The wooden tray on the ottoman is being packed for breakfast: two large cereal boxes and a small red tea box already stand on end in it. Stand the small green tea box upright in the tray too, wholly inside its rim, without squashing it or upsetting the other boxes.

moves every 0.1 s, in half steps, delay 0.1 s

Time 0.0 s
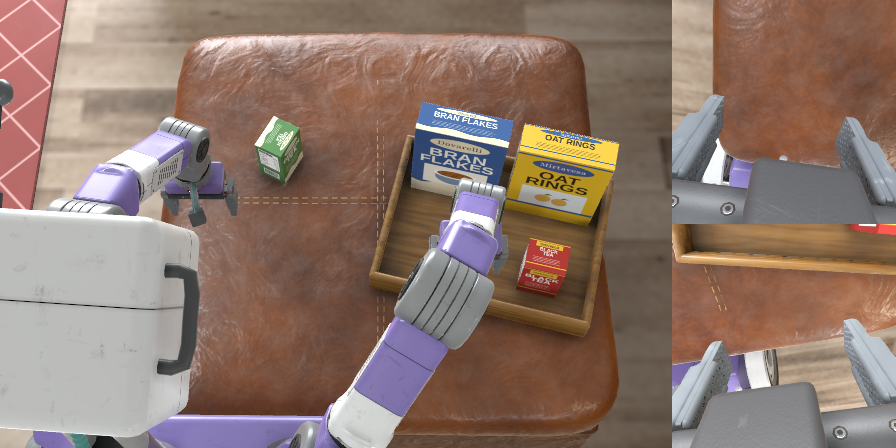C565 R542880408500600500600500498094e524774353 L430888441500600500600500498094e409788382

hold
R502500498 L502504504
R504500496 L505512510502500500500
R509500493 L510522519508504497500
R513500489 L515530531516508495500
R519500482 L517534535524510494500
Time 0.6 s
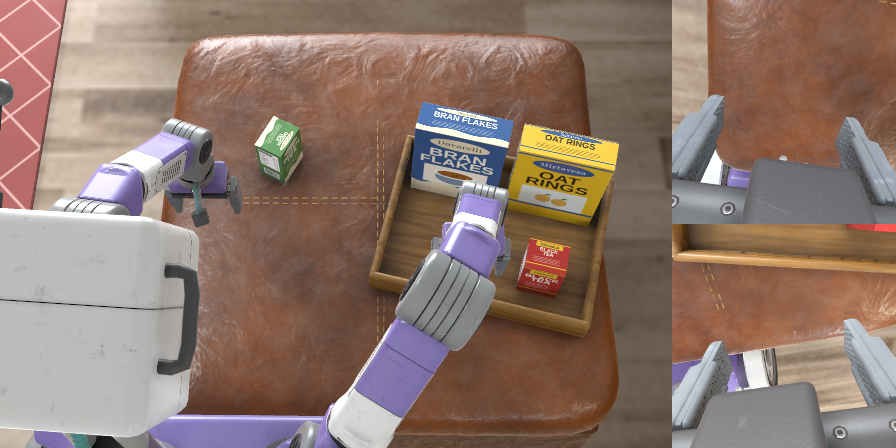C565 R544880406500600500600500498094e525773352 L432893445502600506600498495094e410791384

R524500478 L515532535530512494500
R530500472 L515528533531512491500
R535500467 L517526531531512491500
R539500465 L517526531531514491500
R541500463 L519526533531514491500
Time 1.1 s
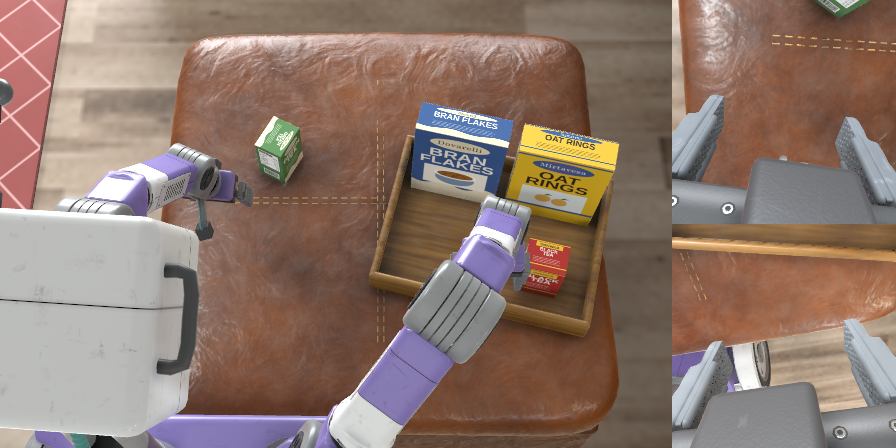C565 R553880398500600500600500498094e527772348 L436901454512594533598494482094e410793385

R541500461 L515526533531514491500
R543500460 L517526531531514491500
R543500460 L515526531533514491500
R543500462 L517524531533514491500
R541500463 L516524529531512491500
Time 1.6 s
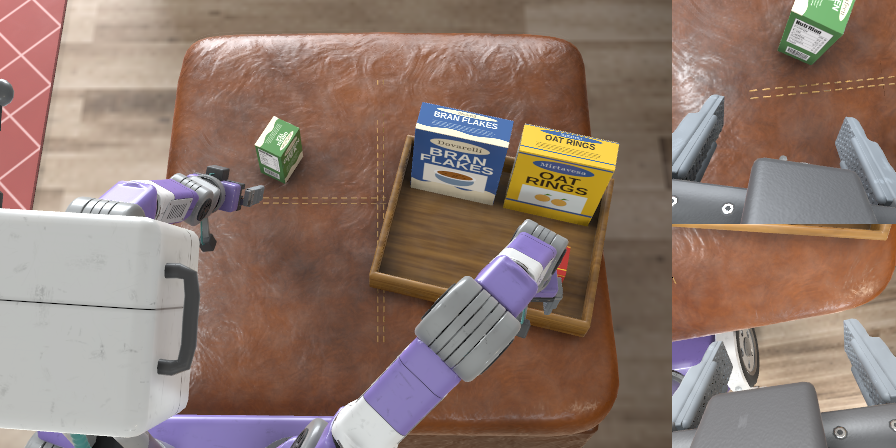C565 R564880388500600500600500498094e531772342 L441908463525579557594494467094e413800388

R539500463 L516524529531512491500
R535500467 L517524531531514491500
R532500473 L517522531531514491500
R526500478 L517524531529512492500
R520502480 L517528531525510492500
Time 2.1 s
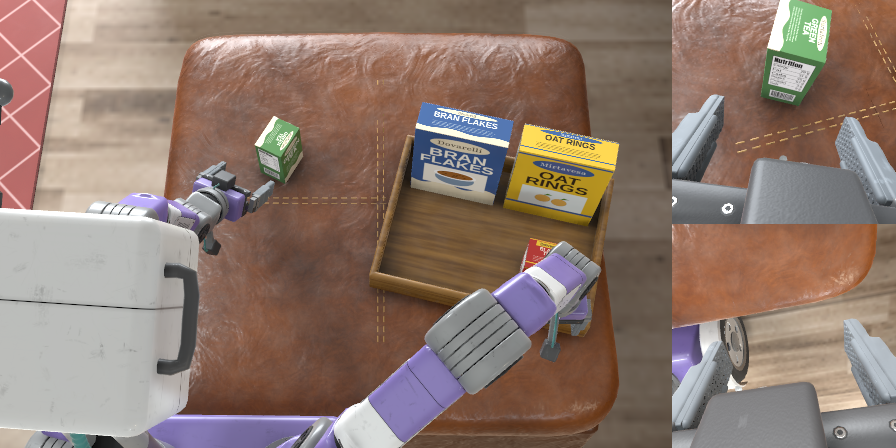C565 R574880379500600500600500498094e533773339 L446914471538558572589498455094e414815393

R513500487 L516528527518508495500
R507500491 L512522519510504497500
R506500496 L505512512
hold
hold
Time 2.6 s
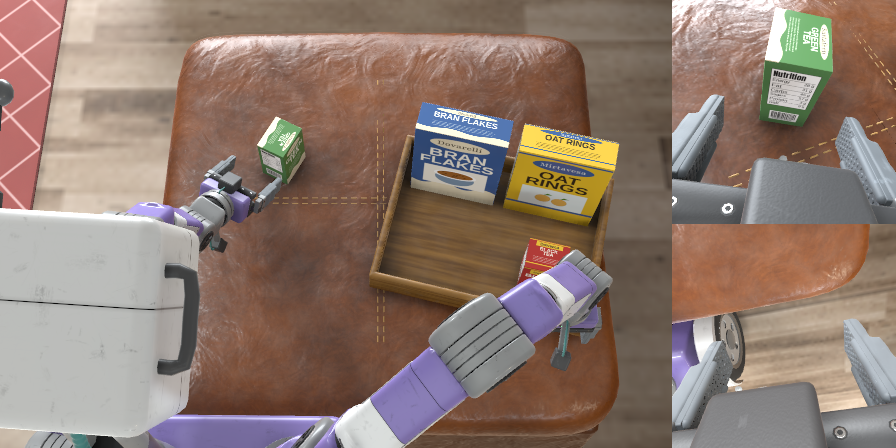C565 R576880377500600500600500498094e534773338 L448919476542550576587500451094e414825395

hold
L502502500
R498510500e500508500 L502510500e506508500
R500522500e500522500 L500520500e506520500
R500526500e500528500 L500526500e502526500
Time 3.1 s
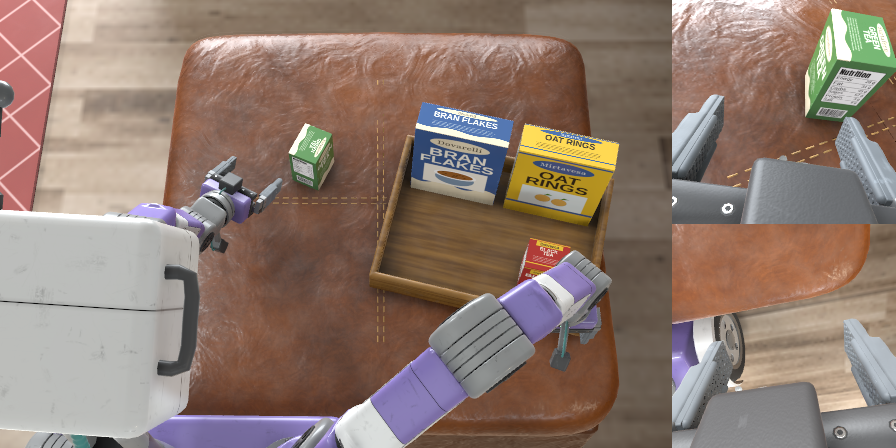C565 R576883377500600500600500498094e534775339 L448922475542550576587500451094e415827395

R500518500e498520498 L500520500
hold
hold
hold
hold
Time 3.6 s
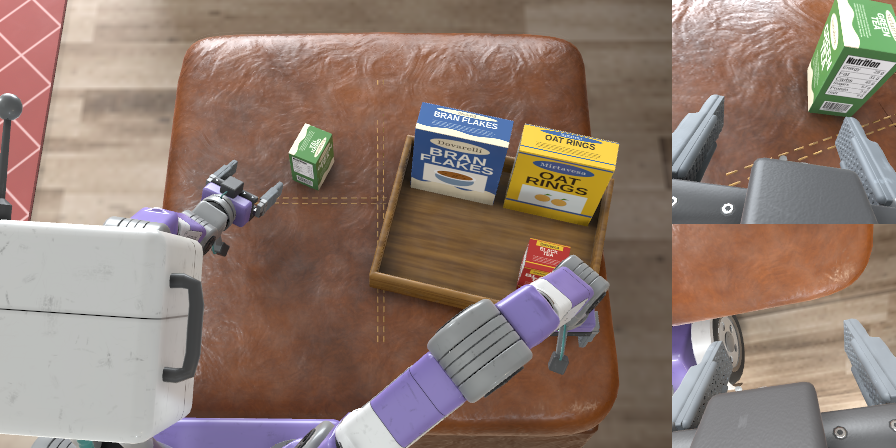C565 R576885377500600500600500498094e534778338 L448924475542550576587500451094e415830395

L506500498
L516498497
L534496493500498500500
L549494490500496500497
L563492489500496502500
L570492492500494500500
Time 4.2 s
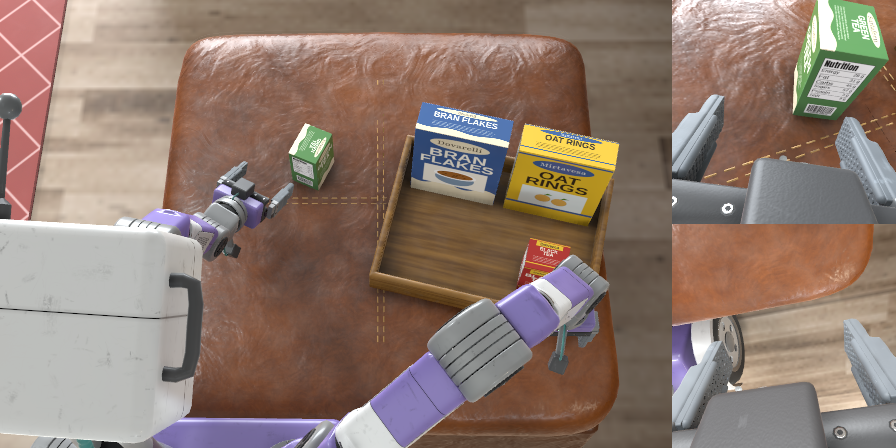C565 R576885377500600500600500498094e534778338 L457923474541550576588500453094e423828393

L563492509500494500496
L548494528500496500497
L536496545
L530496554500500500497
L524498552
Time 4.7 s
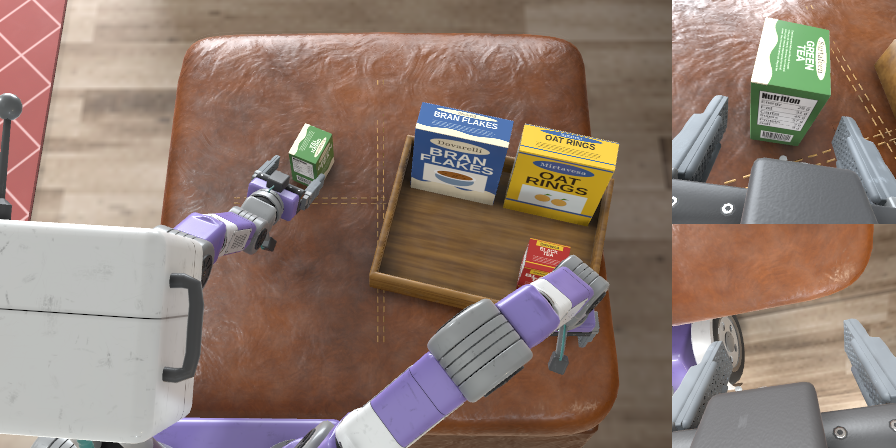C565 R576885377500600500600500498094e534778338 L471921480538550578590500456085e430835391

L520502545500500500497
L515506535
L512508525500500500497
L507508517
L505506510500500500497
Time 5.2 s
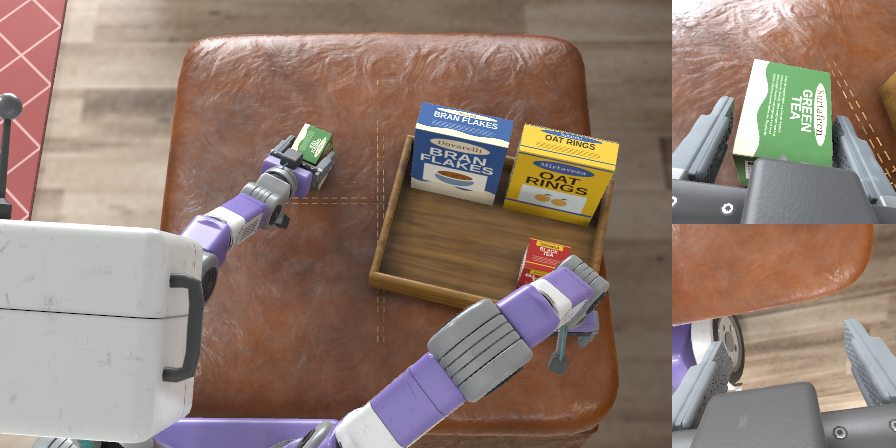C565 R576885377500600500600500498094e534778338 L476923490538550578590500456079e430848391

hold
L500500502500500500497
hold
L498500500500500500497
hold
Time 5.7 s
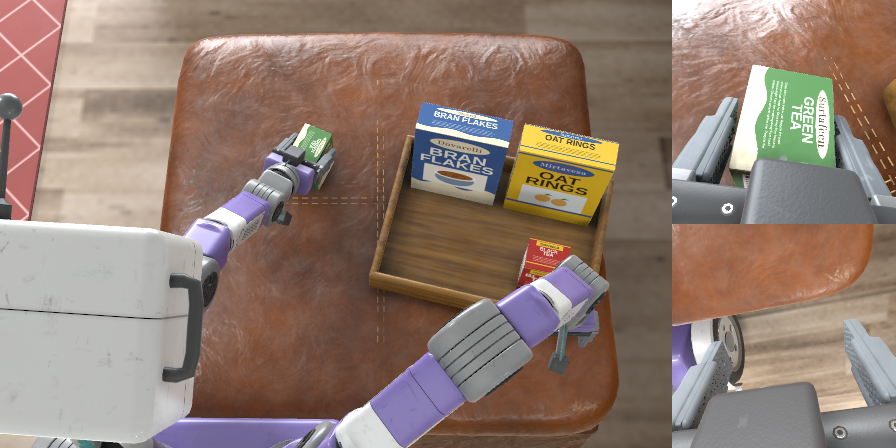C565 R576885377500600500600500498094e534778338 L476923491538550578590500456070e430849391

L500500500500500500497
hold
L500500500500500500497
L500500500
L500500500500500500497
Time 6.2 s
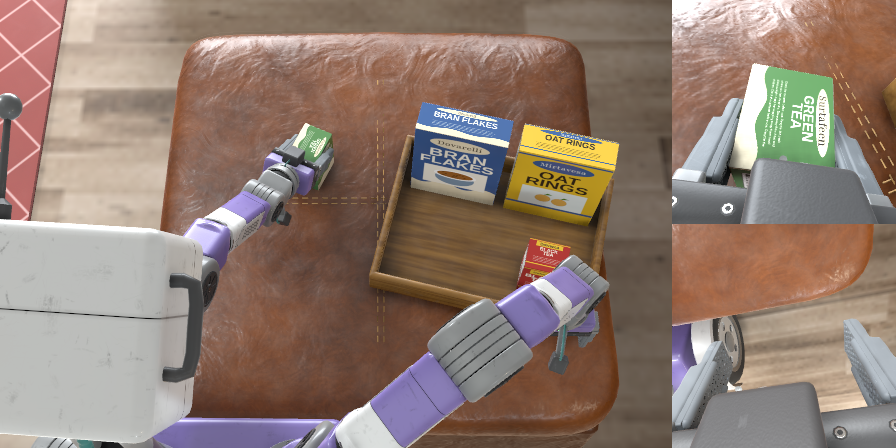C565 R576885377500600500600500498094e534778338 L476923491538550578590500456064e430849391

hold
hold
hold
L500492500
L502484500
L504468500
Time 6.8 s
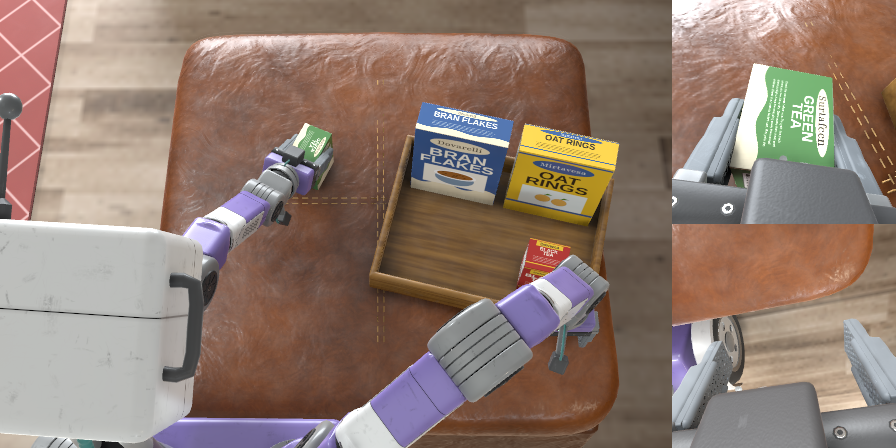C565 R576885377500600500600500498094e534778338 L476921491538550578590500456063e430847391

L505458494
L513452489
L517462485
L517474487500498500500
L513486491
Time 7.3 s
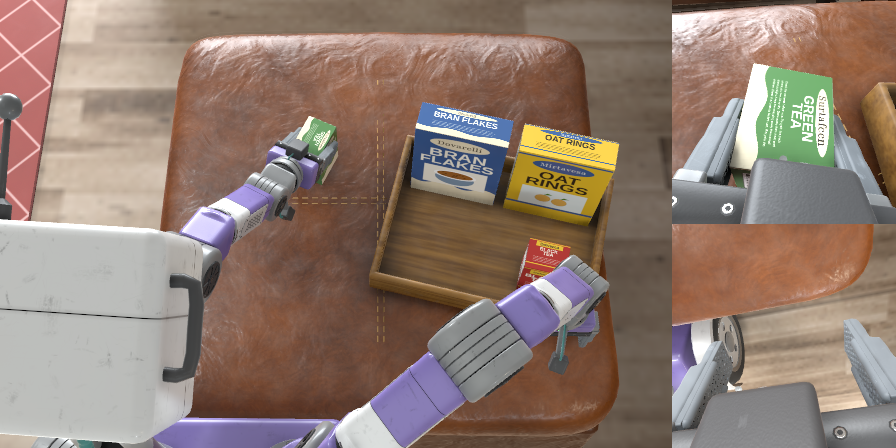C565 R576885377500600500600500498094e534778338 L480911488538550578590500457063e434835389

L506494496
hold
L500500500
hold
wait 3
Le485500507
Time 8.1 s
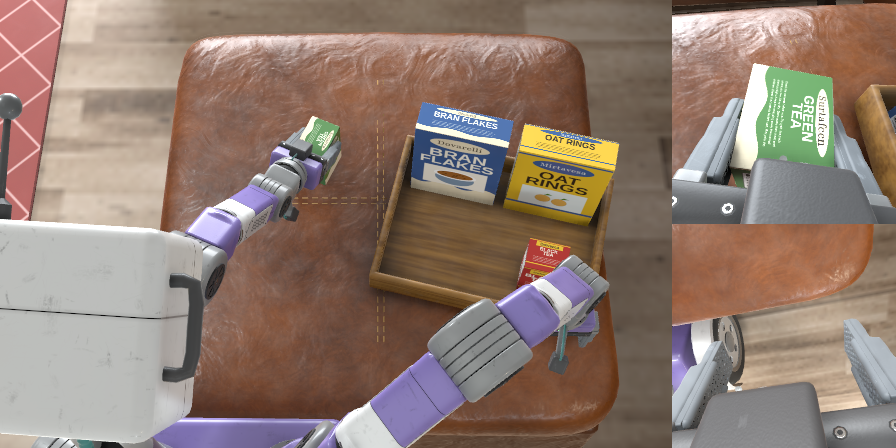C565 R576885377500600500600500498094e534778338 L480911488537550578590500457063e435834389

Le477502512
Le471502512
Le471502510
Le475504510
Le477506508
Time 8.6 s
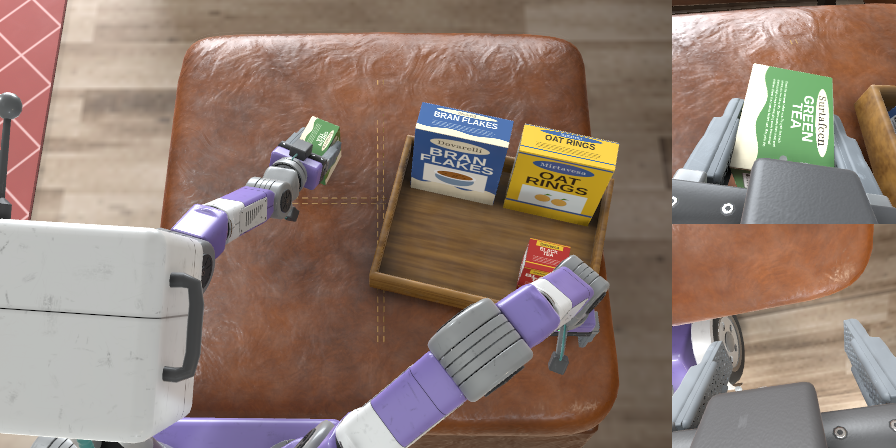C565 R576885377500600500600500498094e534777339 L480910488537550578590500457063e428834392

Le477508508
L505498494
L515488487
L532484471
L547476460500498500500e531462483
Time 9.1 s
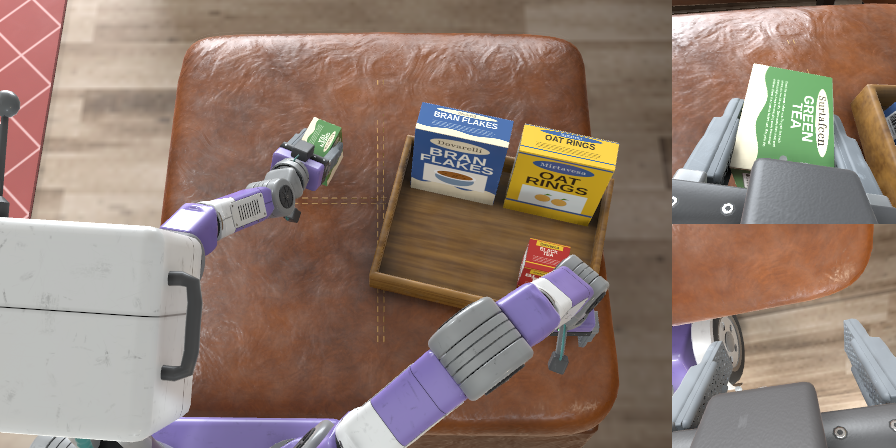C565 R576885377500600500600500498094e534777339 L482909486537550578590500457063e427832392

L562468447500494500500
L571466436500492500500
L575464434500492500500
L575470434500490500500
L579480433500490500500
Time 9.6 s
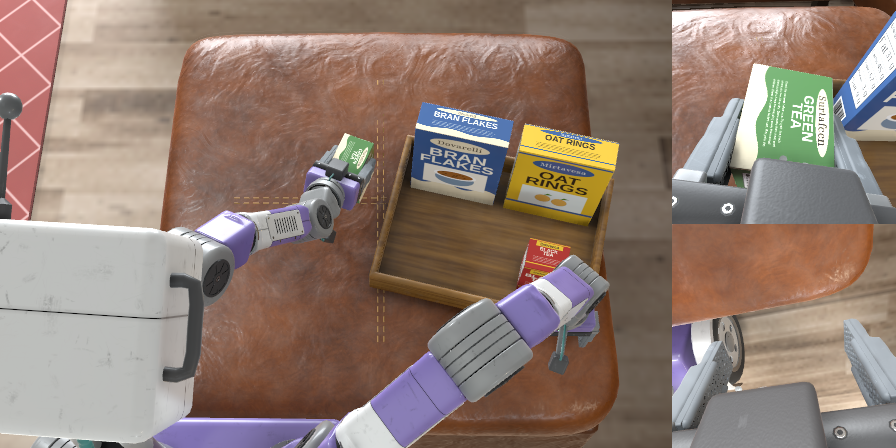C565 R576885377500600500600500498094e534777338 L500901470533550580593500462063e444820381

L583490431500490500500
L581494431500490500500
L581498431500492500500
L579508433500492500500
L573520440500492500500
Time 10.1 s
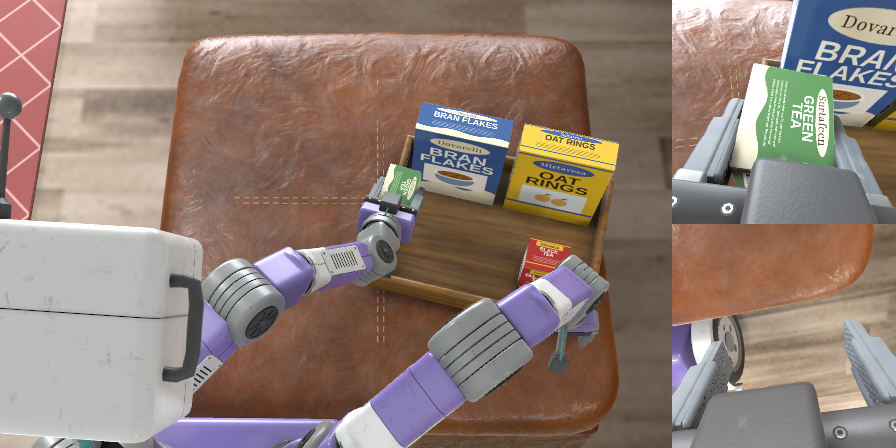C565 R576885377500600500600500498094e534777338 L523899451526550583595500470063e461824367

L556536453
L538550469500498500500
L521556482
L509554493
L504548498
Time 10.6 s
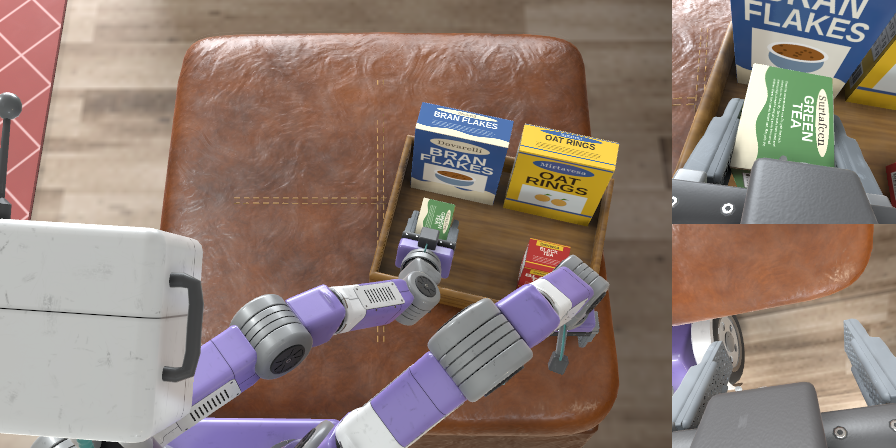C565 R576885377500600500600500498094e534777338 L534910441523550583596500474063e467840362

L502540500
L500530500
L500522500
L500514500
L500508500500500500517
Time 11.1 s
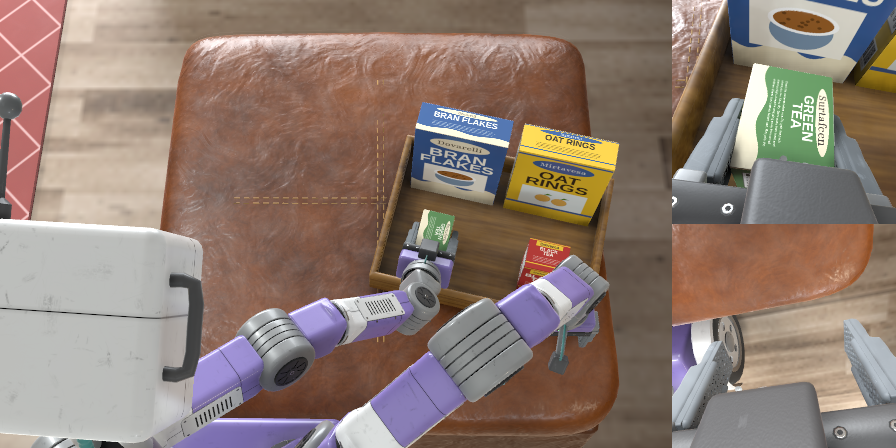C565 R576885377500600500600500498094e534777338 L534919441523550583596500473063e466849362

hold
L500502500
hold
hold
hold
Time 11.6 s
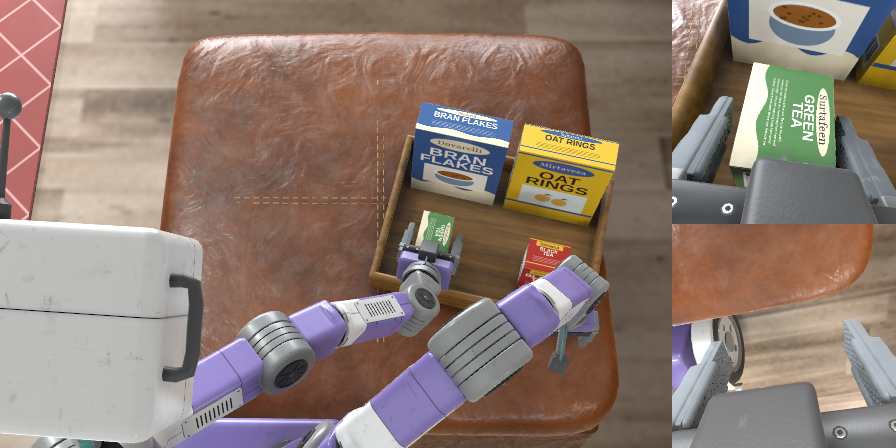C565 R576885377500600500600500498094e534777338 L534920441523550583596500473080e466850361

hold
L498498496
L497494490
L496486478
L491478467500500500514
L486470453
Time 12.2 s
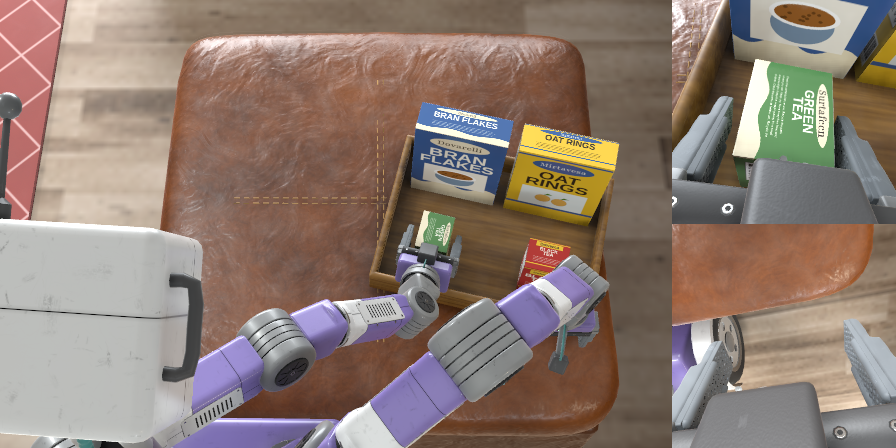C565 R576885377500600500600500498094e534777338 L533918438523550583596500473080e468841361

L483460441
L483450433
L482442431
L483442439
L486446453
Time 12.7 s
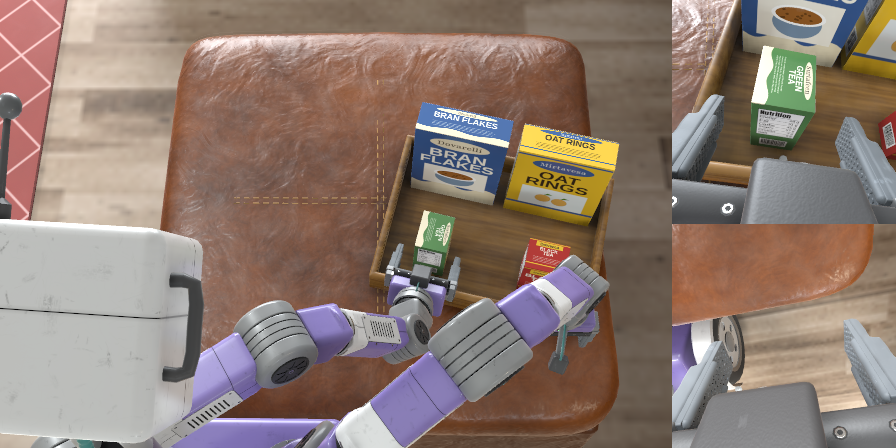C565 R576885377500600500600500498094e534777338 L529905421524550583596500473094e468818354

L491460469
L497474482
L499488492
hold
hold
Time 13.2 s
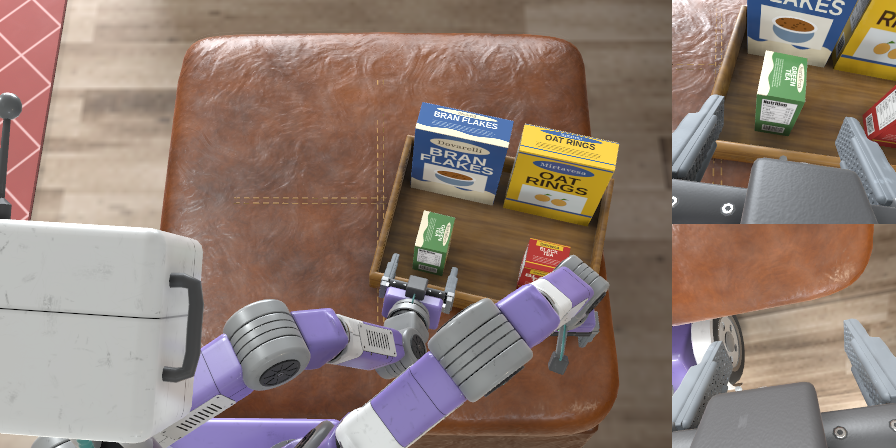C565 R576885377500600500600500498094e534777338 L527897415523550583596500473094e467811352

hold
L500500500
hold
hold
hold
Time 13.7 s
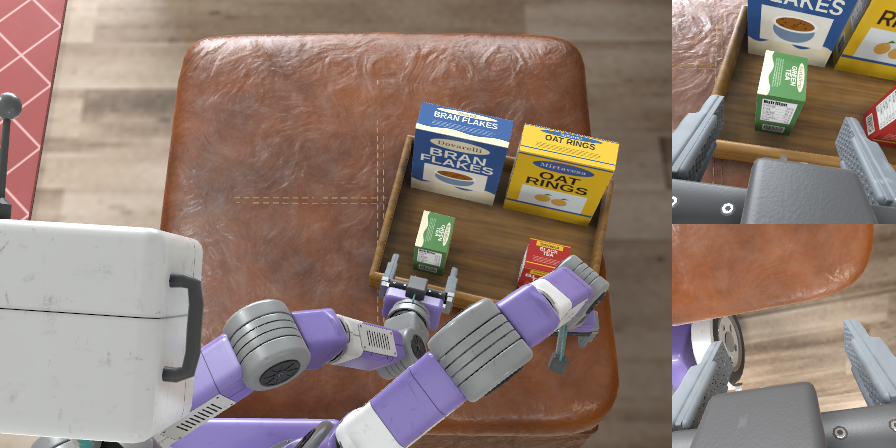C565 R576885377500600500600500498094e534777338 L527897415523550583596500473094e467811352

hold
hold
hold
hold
hold
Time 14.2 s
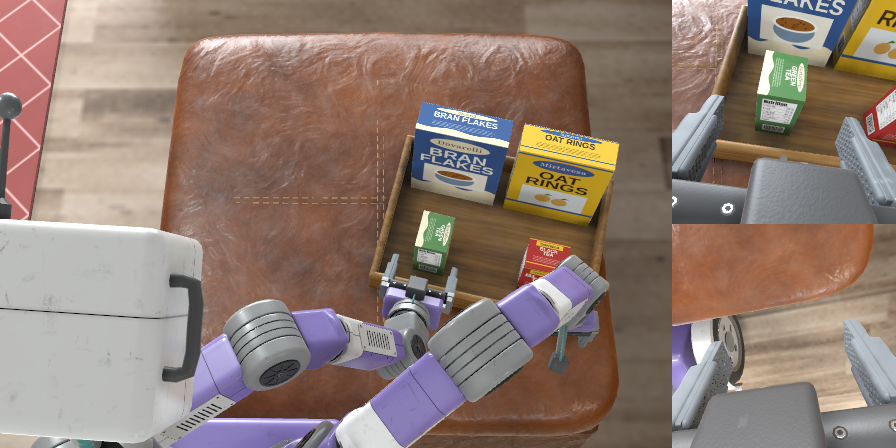C565 R576885377500600500600500498094e534777338 L527897415523550583596500473094e467811352

done
